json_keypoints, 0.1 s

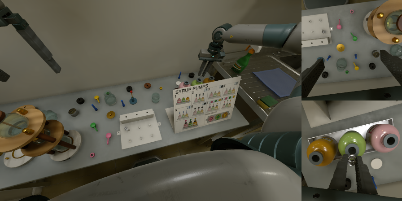R 584 -508 988, 0 0 -100, 39 92 0, 17. L 454 258 1281, 0 0 -100, 0 100 0, 128. Base. Head -15 55. Camera 125 -20 1489, 55 -15 -82, -26 -97 0
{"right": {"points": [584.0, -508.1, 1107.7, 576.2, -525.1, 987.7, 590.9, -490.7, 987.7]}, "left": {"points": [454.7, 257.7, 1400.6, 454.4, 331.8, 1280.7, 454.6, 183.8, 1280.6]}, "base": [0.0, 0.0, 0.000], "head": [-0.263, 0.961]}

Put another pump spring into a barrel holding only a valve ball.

{"right": {"points": [579.6, -506.0, 1104.4, 572.8, -520.8, 984.4, 585.5, -491.2, 984.4]}, "left": {"points": [454.9, 257.7, 1400.6, 454.5, 331.6, 1280.5, 454.7, 183.6, 1280.7]}, "base": [-0.1, 0.1, 0.000], "head": [-0.264, 0.961]}
